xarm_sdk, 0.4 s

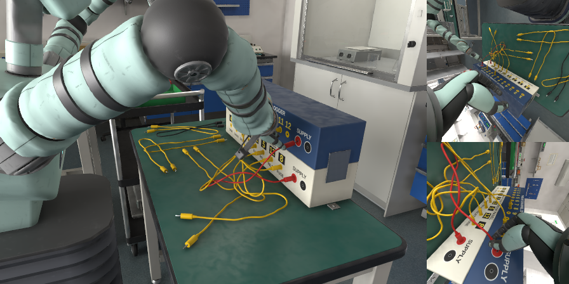R 606 -133 152, 71 -4 -70, 12 99 6, 0, tips 13 32 105, 14 47 106, 5 37 58. L 463 348 402, 64 28 -71, 0 93 37, 8, tips 12 -25 104, 13 -54 105, 6 -37 63. Base. Camera 218 -733 458, 31 87 -39, 94 -34 -1
right.set_servo_cartesian([606.4, -133.3, 152.1, 175.0, 45.3, 169.7])
right.set_gripper_position(0)
right.move_thumb(12.7, 32.0, 104.7)
right.move_index(13.9, 46.5, 105.8)
right.move_middle(5.0, 36.7, 57.6)
left.set_servo_cartesian([462.7, 348.4, 402.2, 152.4, 36.7, 162.6])
left.set_gripper_position(83)
left.move_thumb(12.4, -25.1, 104.2)
left.move_index(12.9, -54.5, 105.2)
left.move_middle(5.5, -36.7, 62.5)
base.move(0.0, 0.0, 0.0)

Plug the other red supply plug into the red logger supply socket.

right.set_servo_cartesian([610.7, -132.2, 162.0, 177.2, 36.1, 171.3])
right.move_thumb(12.9, 38.0, 102.8)
right.move_index(14.2, 41.5, 103.8)
right.move_middle(5.0, 36.7, 57.4)
left.set_servo_cartesian([462.5, 349.5, 402.0, 152.5, 36.7, 162.6])
left.set_gripper_position(88)
left.move_thumb(12.4, -24.5, 104.6)
left.move_index(12.7, -54.2, 105.4)
left.move_middle(5.2, -36.6, 61.8)
